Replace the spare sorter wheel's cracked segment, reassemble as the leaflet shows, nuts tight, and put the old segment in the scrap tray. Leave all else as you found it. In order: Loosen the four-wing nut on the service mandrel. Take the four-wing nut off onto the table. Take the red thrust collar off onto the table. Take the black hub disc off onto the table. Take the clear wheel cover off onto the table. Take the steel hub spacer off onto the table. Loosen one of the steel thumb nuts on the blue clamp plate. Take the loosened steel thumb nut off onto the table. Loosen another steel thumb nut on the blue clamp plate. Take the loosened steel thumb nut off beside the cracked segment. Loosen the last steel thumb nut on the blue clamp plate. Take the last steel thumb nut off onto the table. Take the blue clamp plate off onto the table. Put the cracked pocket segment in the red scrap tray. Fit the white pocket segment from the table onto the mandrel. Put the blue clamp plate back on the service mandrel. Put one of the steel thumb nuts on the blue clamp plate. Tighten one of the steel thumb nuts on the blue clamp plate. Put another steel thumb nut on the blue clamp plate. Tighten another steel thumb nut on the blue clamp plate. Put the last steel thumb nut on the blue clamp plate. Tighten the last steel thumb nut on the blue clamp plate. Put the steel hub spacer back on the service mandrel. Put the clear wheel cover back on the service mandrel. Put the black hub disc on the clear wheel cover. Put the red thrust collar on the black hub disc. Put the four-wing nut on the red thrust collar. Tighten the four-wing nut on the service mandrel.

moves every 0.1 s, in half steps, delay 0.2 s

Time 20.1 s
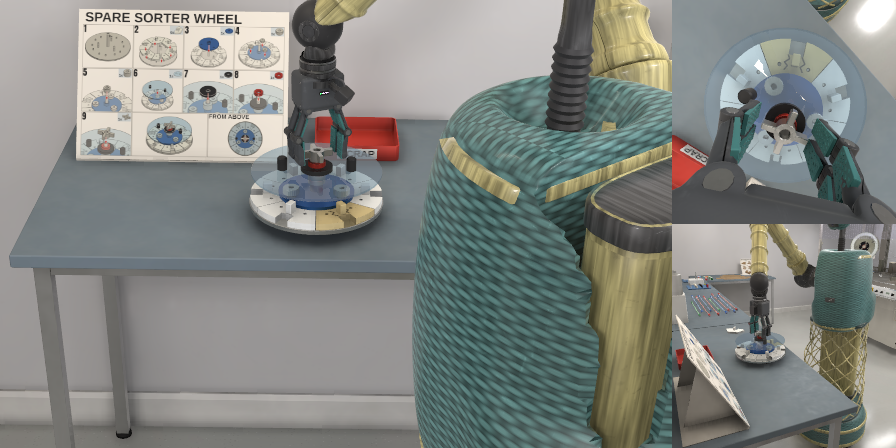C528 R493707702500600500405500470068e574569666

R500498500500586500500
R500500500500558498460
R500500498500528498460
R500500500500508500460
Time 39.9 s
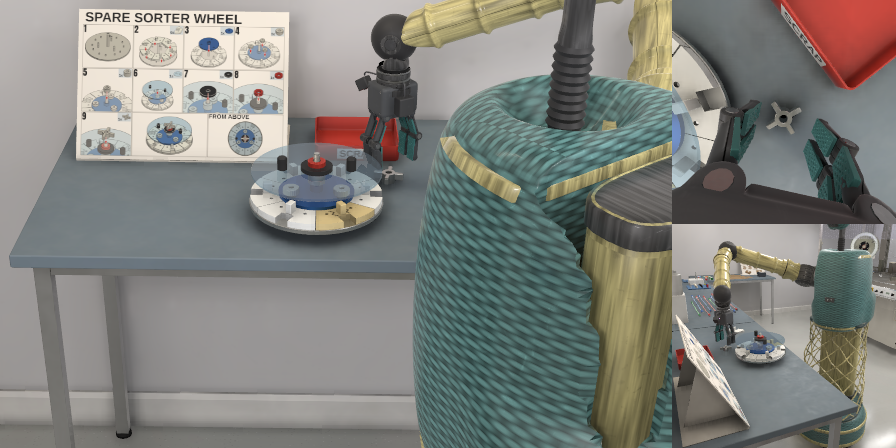C528 R528721736500600500586500550068e634622701

R455422458500524498479e471456490
R437450441500522498500e454460494
R426474428500520498500e440466497
R422492423500518500500
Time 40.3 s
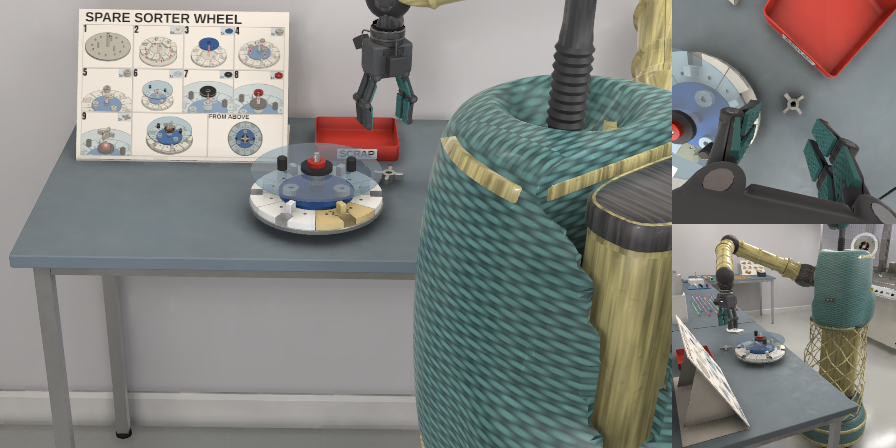C528 R522701731500600500593500536066e633612698

R424498425500518500500
R424500425500518500500e428474496
R426500428500518500500e430480496
R441506443500514502500
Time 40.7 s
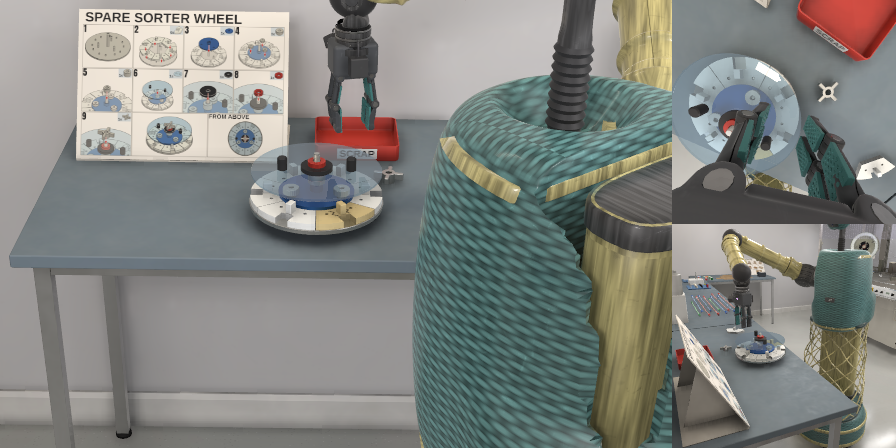C528 R506698716500600500598500522047e619605697

R459512458500512502500
R480526478
R493534491498504502500
R498528500
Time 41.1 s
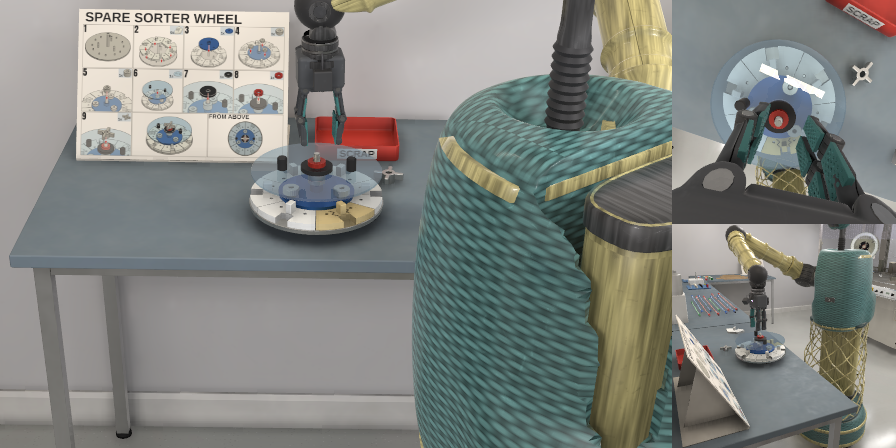C528 R494699703501600501599499510047e606601696

R500514500500500500500
R500504500
R502500500
R502500500
